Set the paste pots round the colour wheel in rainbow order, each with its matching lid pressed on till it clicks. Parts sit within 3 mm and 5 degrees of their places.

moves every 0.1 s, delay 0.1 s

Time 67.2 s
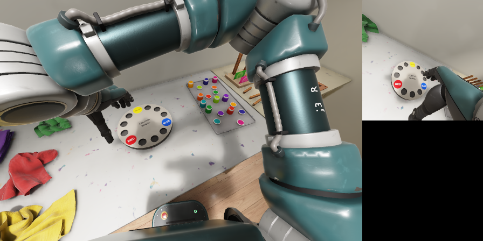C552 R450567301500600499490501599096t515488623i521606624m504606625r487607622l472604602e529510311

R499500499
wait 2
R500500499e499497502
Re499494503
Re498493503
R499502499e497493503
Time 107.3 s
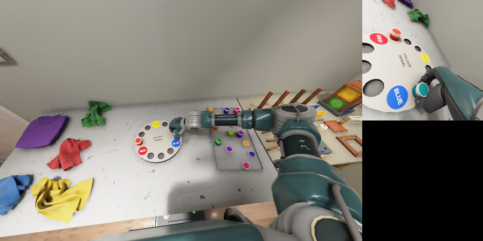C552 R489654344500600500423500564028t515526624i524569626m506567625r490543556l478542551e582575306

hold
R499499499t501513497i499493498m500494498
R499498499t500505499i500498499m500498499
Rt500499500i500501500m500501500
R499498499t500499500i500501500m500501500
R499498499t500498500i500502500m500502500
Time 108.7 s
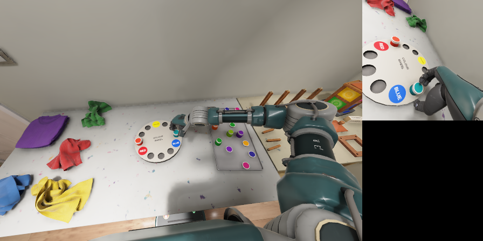C552 R494646341497600497423499564044t515517624i524577625m506576625r490540563l478539557e589569302

R502511496r500500502l500500502
R501513497r500500501
R502515496
R503518496m500502501
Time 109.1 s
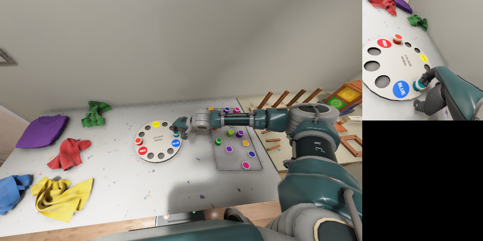C552 R494649340496600498423498564043t515517624i524576625m506575624r490540566l478539560e590572302

R503520496l501500500
R504520495m500503502
R504520495
Rm500504503
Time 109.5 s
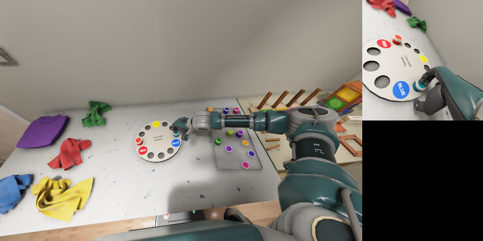C552 R494649341493600500423495563043t515517624i524576624m506575623r490540566l479539560e590573302

hold
R503517496t500499501i500503502m500505504
R502506498t500499500m501506504
R500494500t500499500m501506504
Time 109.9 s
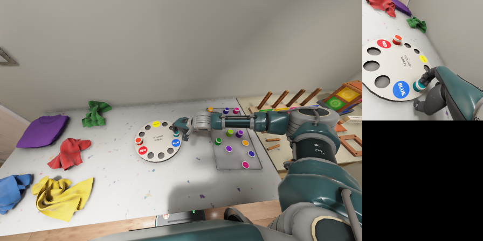C552 R495649340494600499423496564045t515516625i524577626m506577625r490540566l479539560e590572302

R500485501i500502501m501506503e499484505
R503479502i500500499e503481502
R519478506500499499500i500499499m499498498e513478493
R535481511500498499500m499496498
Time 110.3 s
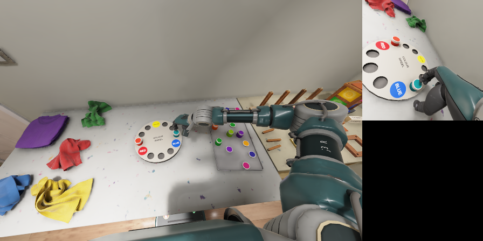C552 R498642341497600497423500563049t515516624i524578626m507582627r490540566l479539560e593565300

R545488517
R548497519500499499500m500498499
R549503519501499499500
R549504519501498499500
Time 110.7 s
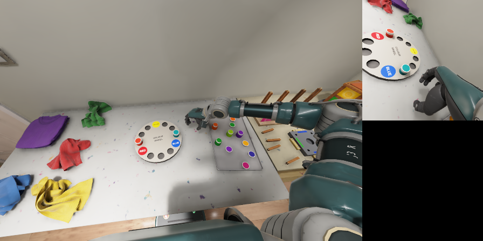C552 R521640350498600497421500562047t515516624i524578626m506577625r490540566l479539560e601560292

R549504519
R549503519501498500500
R549503518501498499500
R549503518e506504491
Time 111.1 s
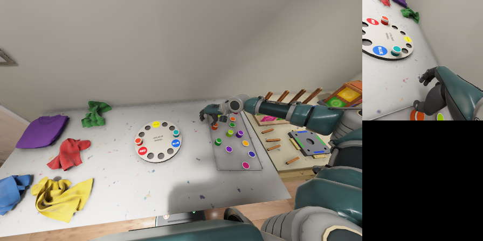C552 R542641359498600498420500560047t515516624i524578626m506577625r490540566l479539560e606561285

R549503519501499499500e504505493
R549503519501498499500e501507498
R549504519501498499500e499508500
R548503519501498499500e497509502
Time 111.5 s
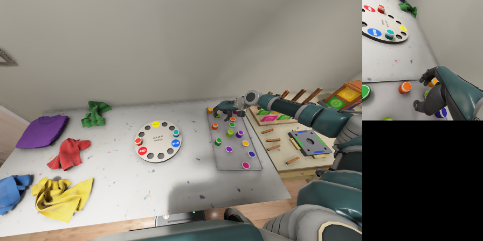C552 R561643366499600499419500558047t515516624i524578626m506577625r490540566l479539560e607563283

R548503518e494509506
R546503517501499499500e491509511
R535502513501499499500
R522501508501499499500
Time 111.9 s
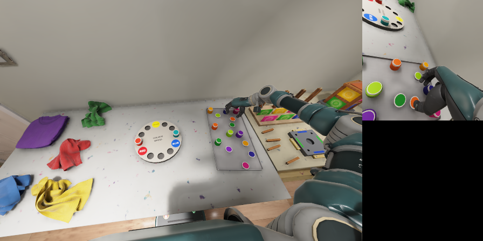C552 R580645374499600500418500557047t515516624i524578626m506577625r490540566l479539560e604567286

R510500503
hold
R499499499
hold
R499501499
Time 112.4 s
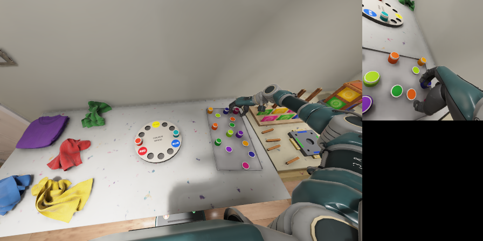C552 R583645375500600500418500557047t515516624i524578626m506577625r490540566l479539560e603567287

R498510499
R498519500
R498526500
R499527499
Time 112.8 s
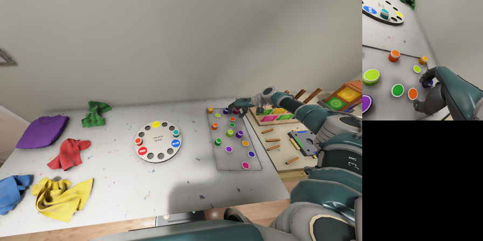C552 R583651375500600500418500557047t515516624i524578626m506577625r490540566l479539560e601571289

R498521499
R499513499
R499505499
hold
